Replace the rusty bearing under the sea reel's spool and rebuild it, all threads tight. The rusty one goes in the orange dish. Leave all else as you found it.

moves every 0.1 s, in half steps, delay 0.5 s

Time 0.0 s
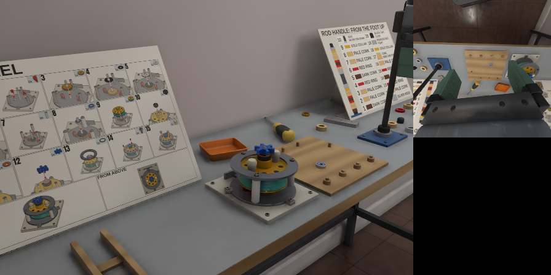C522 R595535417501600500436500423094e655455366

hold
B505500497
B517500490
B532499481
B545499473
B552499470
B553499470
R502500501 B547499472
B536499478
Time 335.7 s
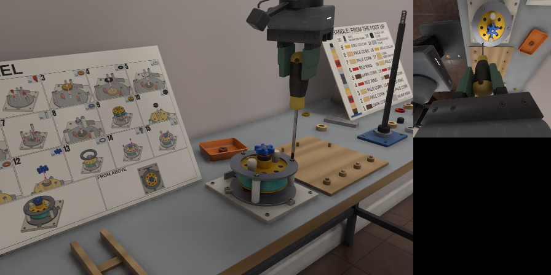C522 R540535411505600504424501565031e616459390

R507492499500404500500
R507496499500388500500
R509500499500384500500
R508500501502382501500
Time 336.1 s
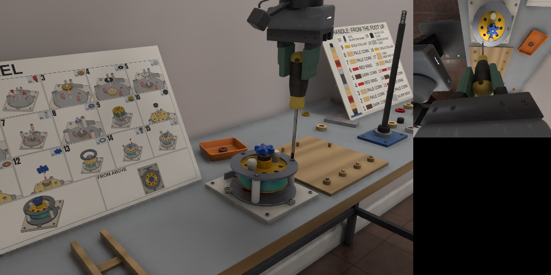C522 R540534411505600504422501562031e616459390

R507498503502384501500
R507500505500384500500
R506500507500382500500
R503500508501382498500
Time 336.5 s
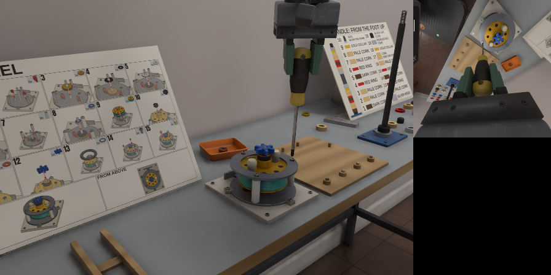C522 R541533411501600506400501497031e619457389

R501500507503384499500
R499500508502384501500
R501498509500382500500
R499500508500382500500
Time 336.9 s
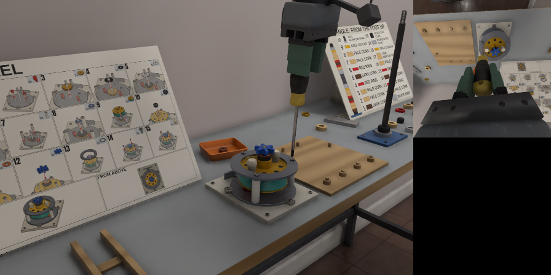C522 R543533412495600504449501414031e623456388

R495500507500384500500
R493500506502384501500
R492500503502382501500
R493500501500382500500
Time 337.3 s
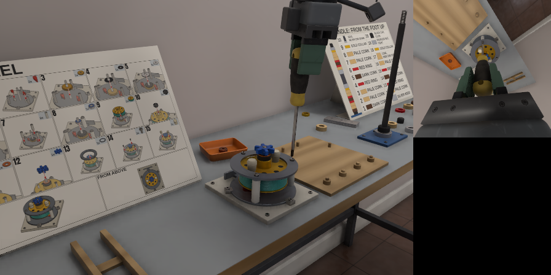C522 R543533414494600499534501406031e623456389

R493500501500382500500
R492500499500384500500
R493500497500384500500
R493500495499382502500
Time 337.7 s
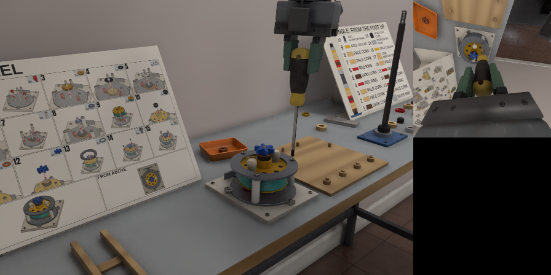C522 R542533415497600495594501466031e620457391

R495500496499390502500
R497504497502432501500
R501510498500484500500
R504510502500546500500
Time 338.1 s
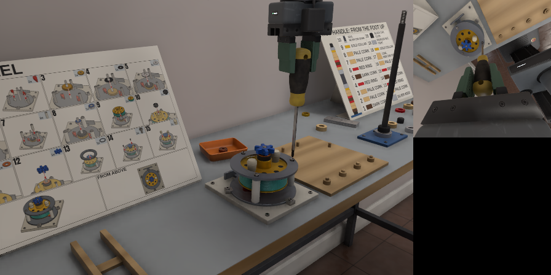C522 R540533415503600494586501551031e616459392

R504504506500594500500
R507502505500614500500
R507502505500618500500
R507502503500618500500
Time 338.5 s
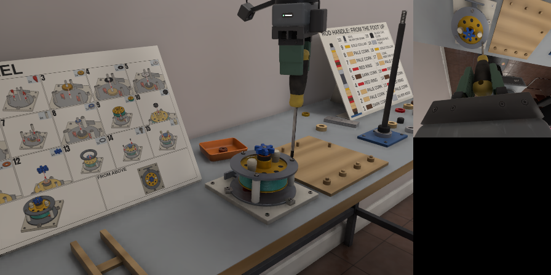C522 R539534414505600496550501587031e614459392

R508502501498618499500
R507502499500618500500
R506502496500618500500
R506502496498618499500
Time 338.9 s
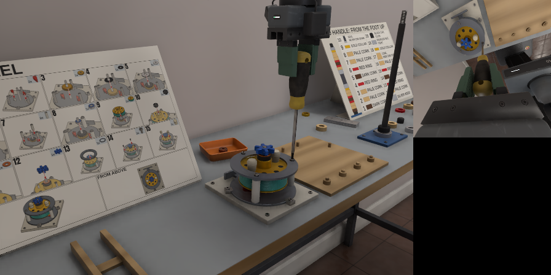C522 R541535415500600494597502526031e617458392

R504502495498618499500
R503502493500620500500
R501502492500618500500
R499502493498618499500
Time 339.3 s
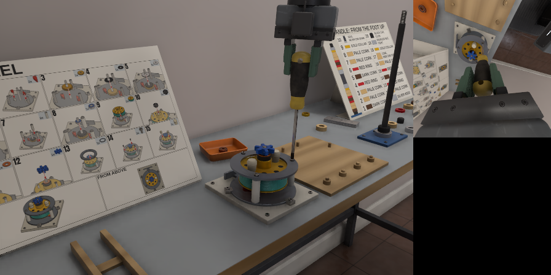C522 R542535415495600495587502450031e620457391

R497502492498618499500
R497502492500618500500
R496502494499618502500
R493502495499618502500
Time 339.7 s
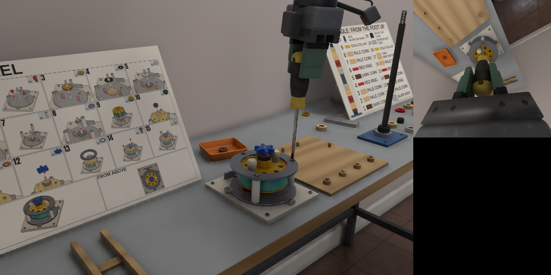C522 R543535413494600501504502400031e623456389

R493502497498618499500
R492502499498618499500
R491502501500618500500
R493502501500620500500
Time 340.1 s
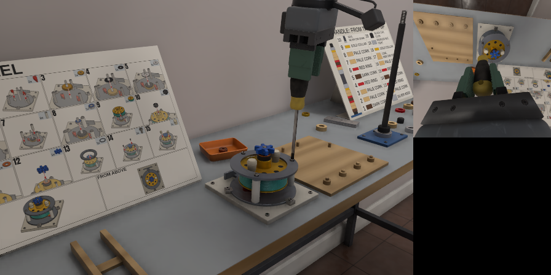C522 R543535412496600506433502426031e622457389

R494502504500610500500
R497502503500568500500
R497502501500524500500
hold
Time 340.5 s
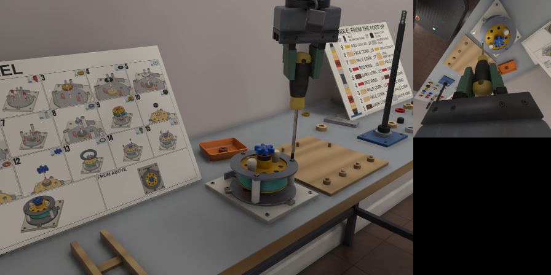C522 R541535411503600506402502517031e617458389

R500502500
hold
R500496500500494500500
R500488500500480500500
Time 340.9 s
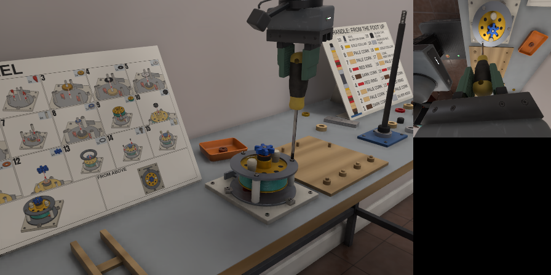C522 R540535412505600504424502565031e615459390

R504488500500442500500
R508494497500404500500
R508498497500386500500
R507498499502384501500
R507500503502384501500
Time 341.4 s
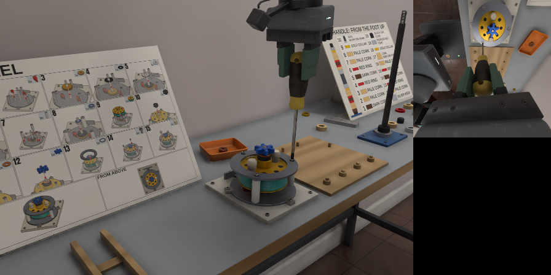C522 R540534411505600504420502560031e616458390

R507500503500384500500
R507500505500384500500
R506498507500382500500
R503498508501382498500
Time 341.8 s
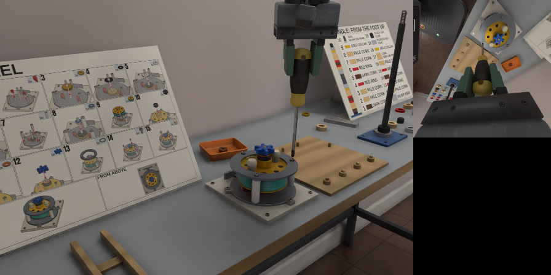C522 R541533411500600507401501486031e620457389

R501500507502384501500
R501502509502384501500
R501500509500382500500
R497500507500382500500
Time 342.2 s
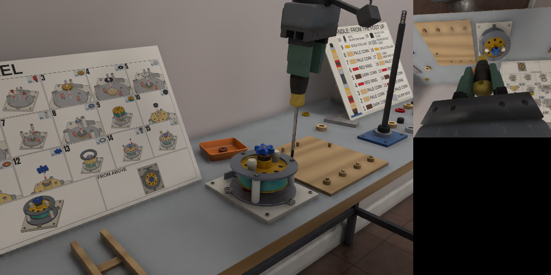C522 R543533412496600505439501421031e622456388

R495500507502382501500
R493498506502384501500
R492500503500384500500
R493500501500382500500
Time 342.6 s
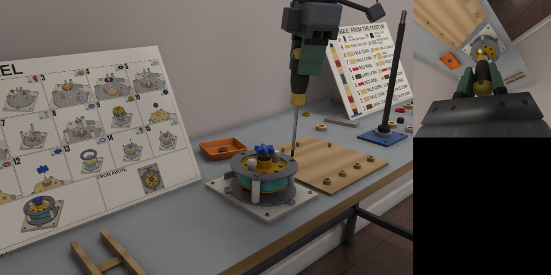C522 R543533414494600499534501406031e623456389

R493500501502382501500
R492500499502384501500
R493500497500384500500
R493500495500382500500
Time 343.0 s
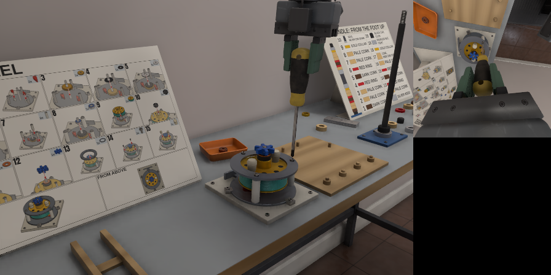C522 R542533415497600494594501466031e619457391

R495502496500390500500
R497506497500432500500
R501510498499484502500
R504508502499544502500
